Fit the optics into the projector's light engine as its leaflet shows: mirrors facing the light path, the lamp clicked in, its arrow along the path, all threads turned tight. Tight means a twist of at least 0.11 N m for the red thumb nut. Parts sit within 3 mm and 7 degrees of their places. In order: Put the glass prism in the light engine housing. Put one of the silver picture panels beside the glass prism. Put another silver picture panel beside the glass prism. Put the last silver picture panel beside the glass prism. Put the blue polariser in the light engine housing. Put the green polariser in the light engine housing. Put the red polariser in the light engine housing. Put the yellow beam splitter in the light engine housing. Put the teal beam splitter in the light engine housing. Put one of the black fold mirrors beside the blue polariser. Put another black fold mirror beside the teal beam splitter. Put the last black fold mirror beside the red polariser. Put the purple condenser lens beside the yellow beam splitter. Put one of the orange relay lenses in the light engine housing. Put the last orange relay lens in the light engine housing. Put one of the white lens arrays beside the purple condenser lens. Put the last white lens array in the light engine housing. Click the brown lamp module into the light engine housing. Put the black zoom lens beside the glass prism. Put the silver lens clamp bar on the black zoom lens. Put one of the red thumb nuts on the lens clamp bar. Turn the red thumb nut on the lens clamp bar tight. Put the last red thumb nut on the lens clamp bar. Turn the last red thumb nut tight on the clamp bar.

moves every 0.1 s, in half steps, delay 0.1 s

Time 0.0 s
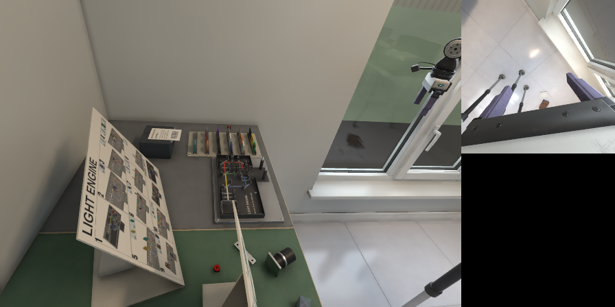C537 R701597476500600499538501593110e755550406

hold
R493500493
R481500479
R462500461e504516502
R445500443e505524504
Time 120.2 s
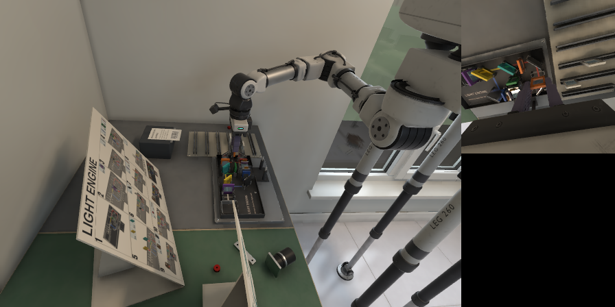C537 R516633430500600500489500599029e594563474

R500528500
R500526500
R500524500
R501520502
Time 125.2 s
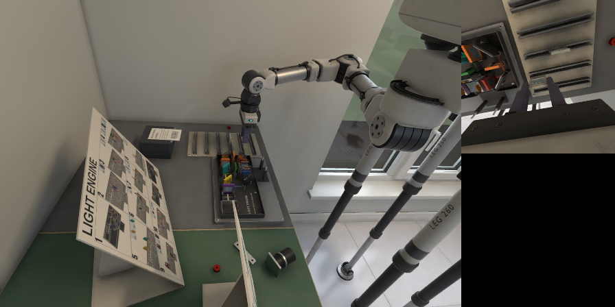C537 R526633451500600500488500599035e612565476

R480448405499436498500e451480494
R474476378499418498500e424494490
R472492372499412498500e412500487
R473500369500412500500e407506483
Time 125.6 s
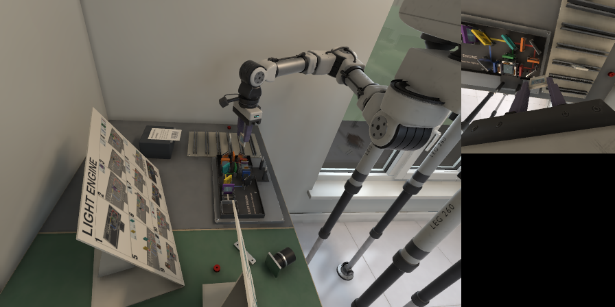C537 R522623431500600500445500583035e603559475

R473502369498412501500e402508476
R473502369498412501500e396508466
R472500372500412500500e393508458
R475506380500418500500e400510454
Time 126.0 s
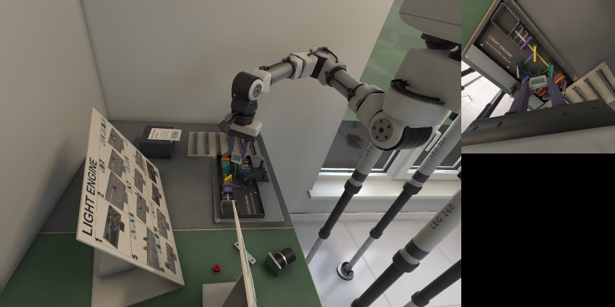C537 R516623404500600500406500534035e583560469

R478514395500428500500e411512453
R486526428498452501500
R493534464498476501500
R498528489498492501500
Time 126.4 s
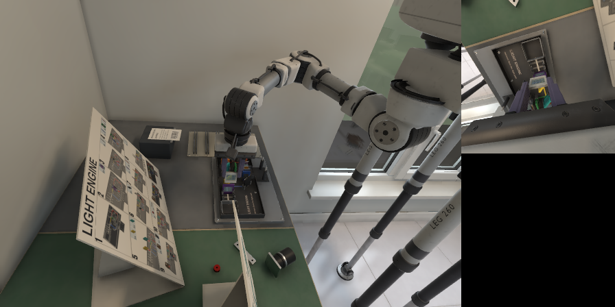C537 R513627386500600500400500491035e564562460

R499512498500498500500
hold
R500500500
hold
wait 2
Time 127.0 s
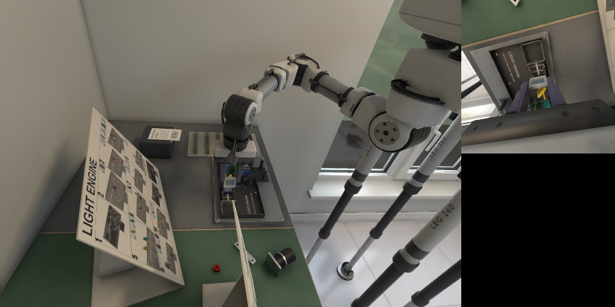C537 R512629385500600500401500489035e563565460

R500516500
R500532500
R500538500
R500534500
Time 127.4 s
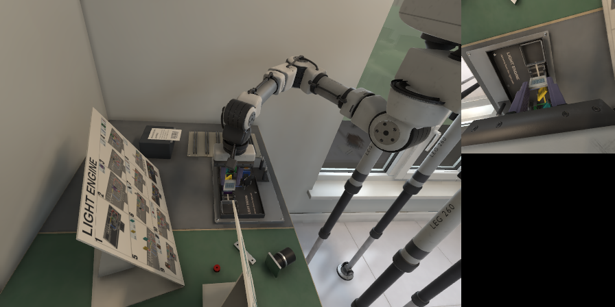C537 R513634385500600500401500489035e563567460

R500530500
R500526500e501506502
R500522500
R500518500
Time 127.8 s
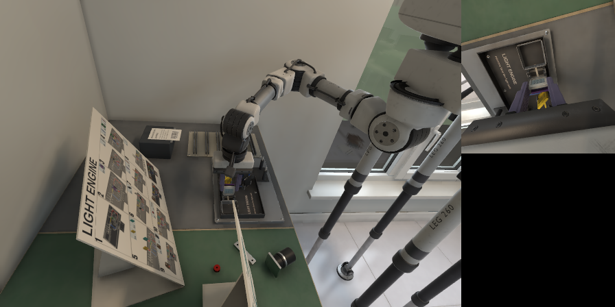C537 R512640385500600500401500489035e562570460

R500512500
hold
hold
R500504500500500500510
R500504500500500500509
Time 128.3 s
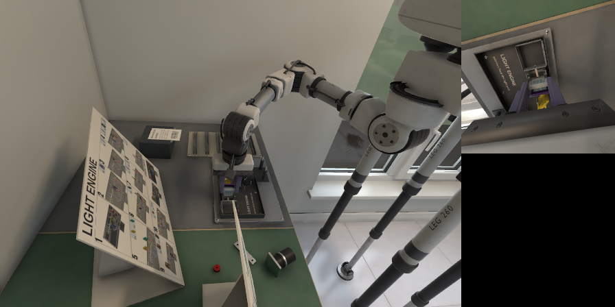C537 R513641385500600500401500489035e562570459

hold
hold
hold
hold
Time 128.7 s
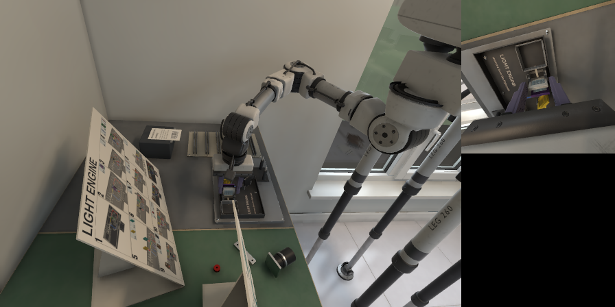C537 R513642385500600500401500489044e562571459

R500488500
R500468500
R499448517500510500500
R501438545500526500500
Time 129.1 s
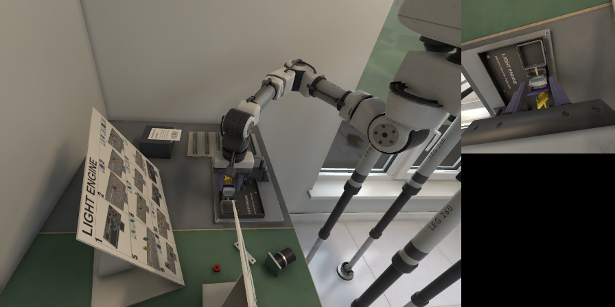C537 R513637385500600500401500489044e562569460

R501448581500546500500e561468534
R500474613499564498500e582476544
R500494634499576498500
R501500639500580500500
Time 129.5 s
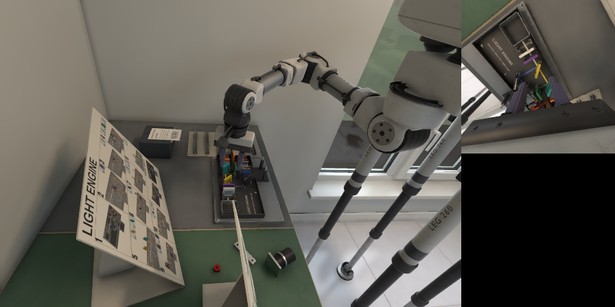C537 R512629403500600499403500526044e574564466

R501500639500580500500e582498529
R501500639502578499500e572492522
R502500640502578499500e560494515
R501500639500578500500e554498512
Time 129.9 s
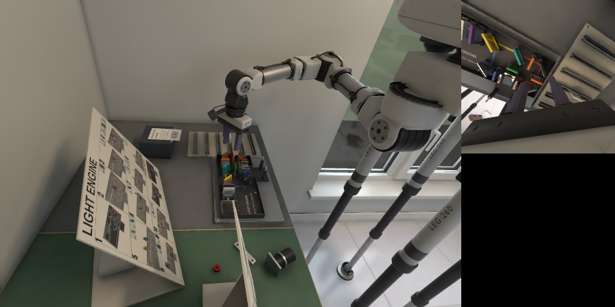C537 R513629432500600499433501574044e591563473

R500506634500576500500e544500509
R499516625501572502500
R499528597503556501500
R499540556502532499500
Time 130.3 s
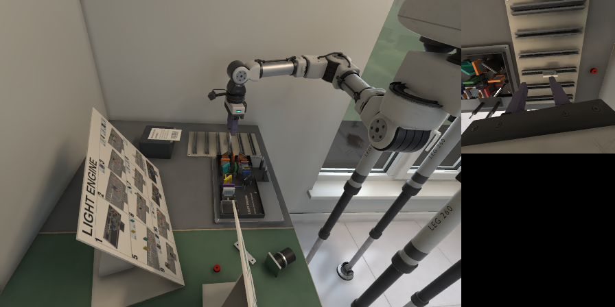C537 R513631459500600499479501598044e601564475

R500538522500512500500
R499522506
hold
hold
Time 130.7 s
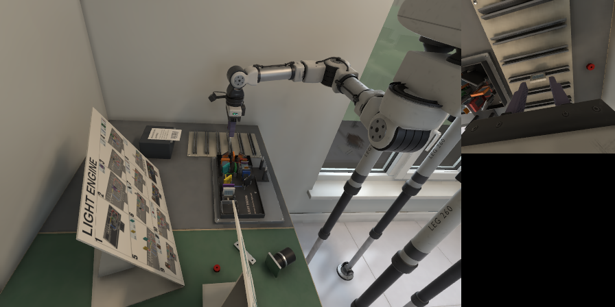C537 R513637464500600499489501599044e602568475

hold
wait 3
R502516499500502500500
R502530499e500506500
R502534499e496512501
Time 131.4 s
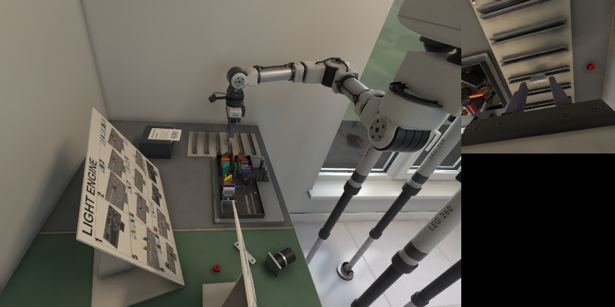C537 R513639463500600499489501599044e602569475

R500526500e496512501
hold
R500508500
hold
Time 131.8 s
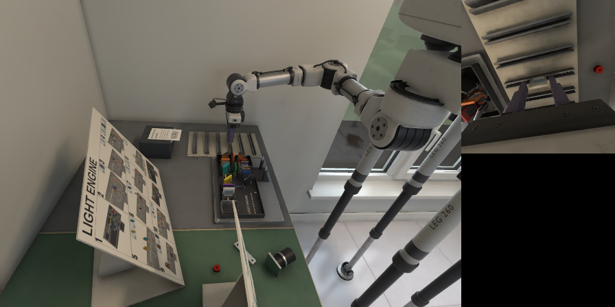C537 R513644463500600499489501599044e601571475

hold
R500500500500500500460
R500500500500500500460
R500500500500500500460
R500500500500500500463
R500496500
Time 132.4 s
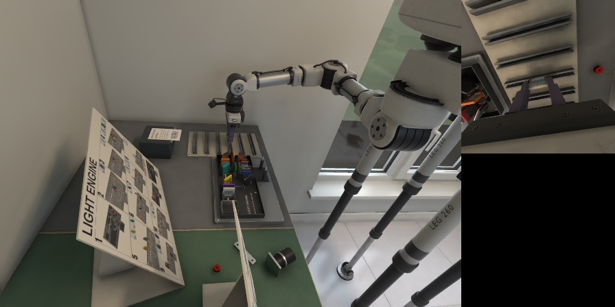C537 R513644463500600499489501599035e601571475

R500480500
R500456500
R501426494500498500500e505458497
R501406483500490500500
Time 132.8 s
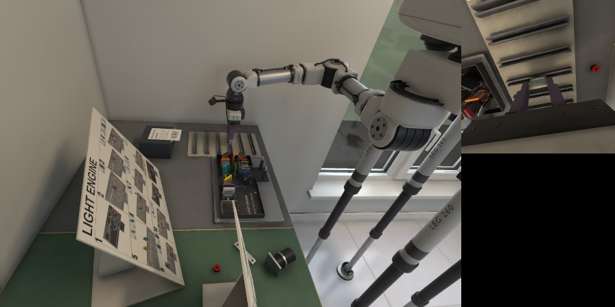C537 R513640463500600499489501599035e602569475

R500418442502468499500
R498448400502446499500e478470493
R500478373499432498500e467488493
R499494369499428498500e456498491
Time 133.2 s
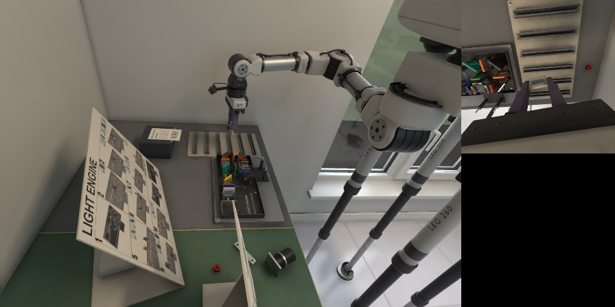C537 R513624452500600500469500595035e600561474

R501502367499426498500e450504490
R500500366500426500500e440504485
R500500366498428501500e433500479
R500500366497428499500
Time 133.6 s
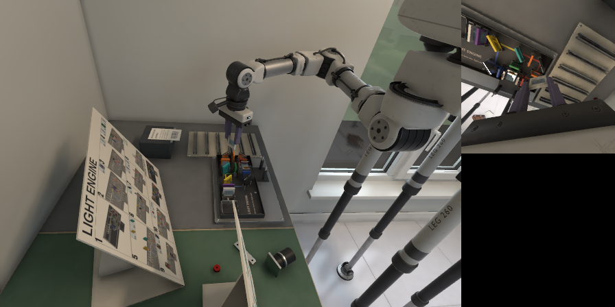C537 R513623425500600500426500567035e590560472

R500500366499428498500
R500502366500428500500e410506459
R501506375500432500500e415502456
R501514389500440500500e421510454
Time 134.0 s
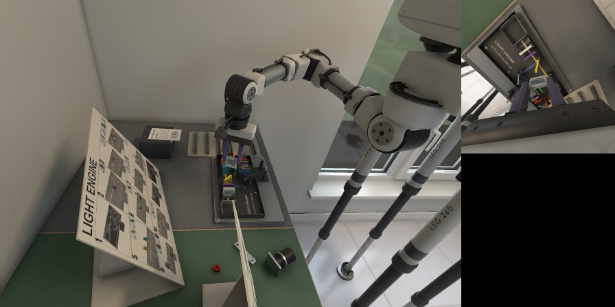C537 R513623398500600500402500521035e573561465

R499526426498460501500e446518466
R499536462498480501500e471522481
R501528490e492514496
R501512497500498500500
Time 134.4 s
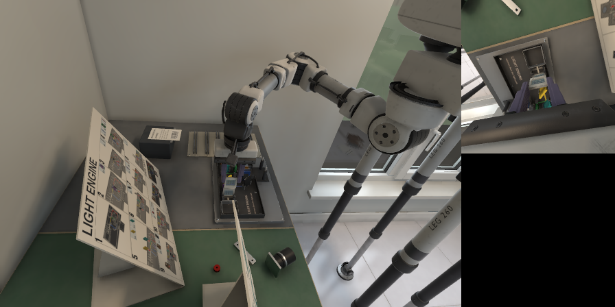C537 R513628381500600500400500490035e561564458

hold
hold
hold
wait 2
R500516500
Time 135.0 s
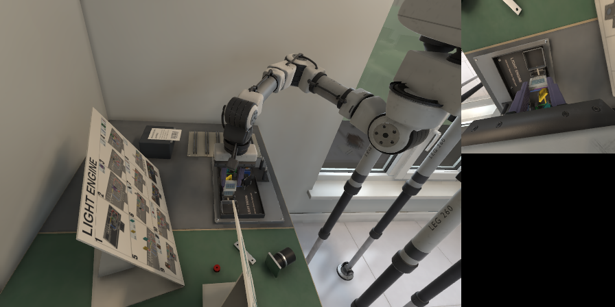C537 R513629381500600500401500489035e560565457

R500534500
R500540500
R500534500
R500528500
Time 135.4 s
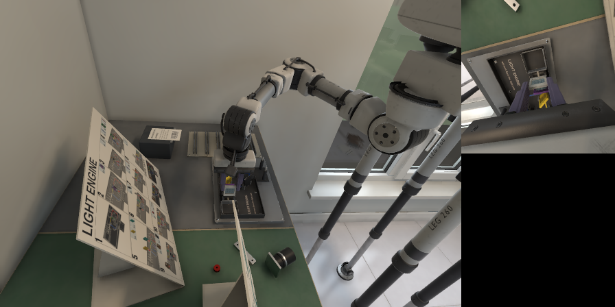C537 R513636381500600500401500489035e560568457

R500526500
R500524500
R500520500
R500512500
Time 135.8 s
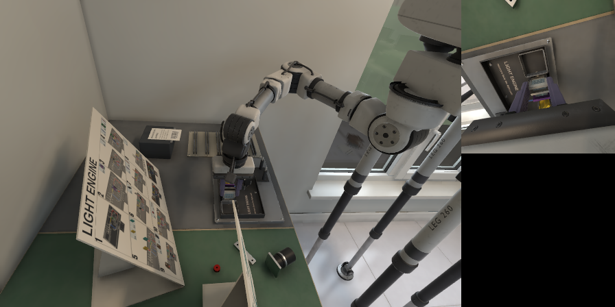C537 R513641381500600500401500489035e559571457

hold
hold
R500506500500500500527
hold
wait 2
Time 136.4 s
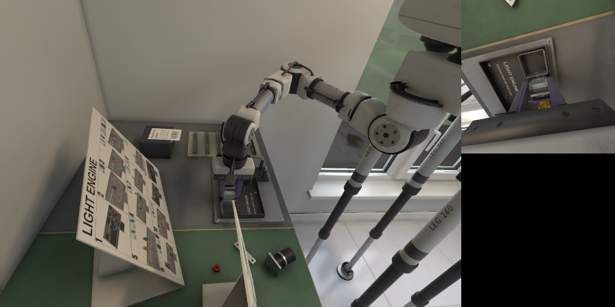C537 R513641381500600500401500489035e559571457

hold
hold
R500488500e499486498
R500470500
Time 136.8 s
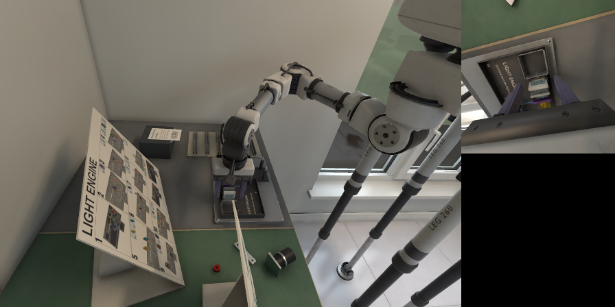C537 R513642381500600500401500489062e559572457

R494444494
R485424481
R465418458e464460464
R443434432e439464437
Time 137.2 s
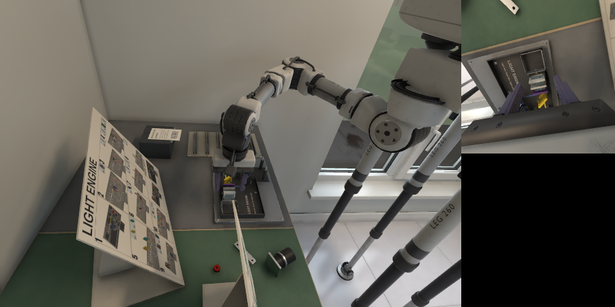C537 R512632379500600500401500489062e558566456

R425458413e423478417
R417476404e418494406
R422492408e428502406
R430500417498500501500e442504413
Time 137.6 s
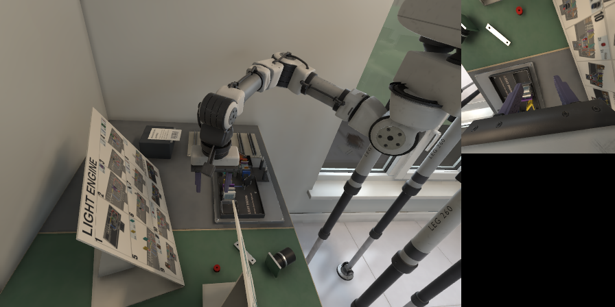C537 R498621363500600500401500489062e544561441

R443502437e459504431
R461500456
R479500476
hold
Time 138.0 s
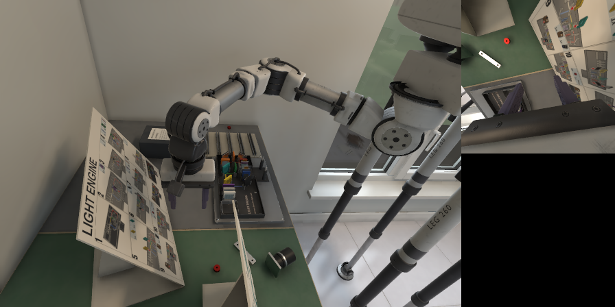C537 R486621350501600500401501489062e534562426

R497502499
hold
hold
hold
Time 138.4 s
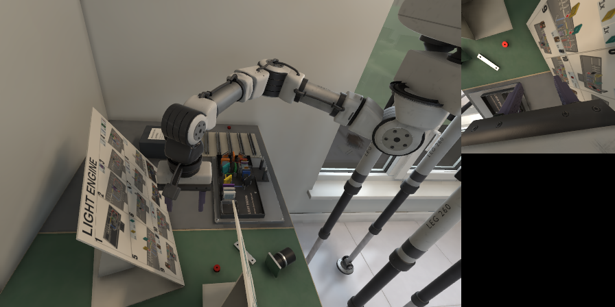C537 R485622348500600500401500489062e534562424

B500500499
B504495493
B510487481
B518476466
B523468455
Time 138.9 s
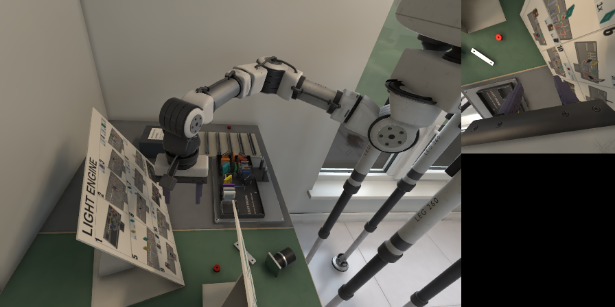C537 R481621357500600500400500493062e533562429

B527463449
B528463447
B526465450
B522470457
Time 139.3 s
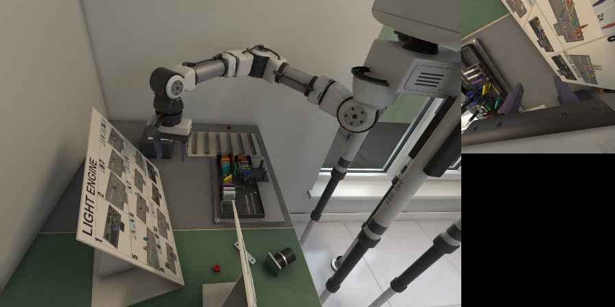C537 R465622400500600500400500507062e528562462

B516477468
B509488482
R501498497
hold
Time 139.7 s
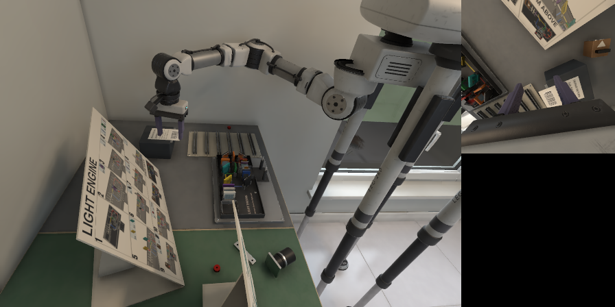C537 R460622425500600499401500515062e527562485

hold
hold
hold
hold
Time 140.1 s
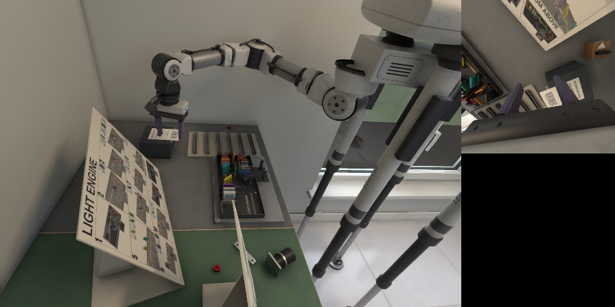C537 R460621424500600500401500515062e527562484

hold
R479500502
R453500502500502500500
R421500504500504500500
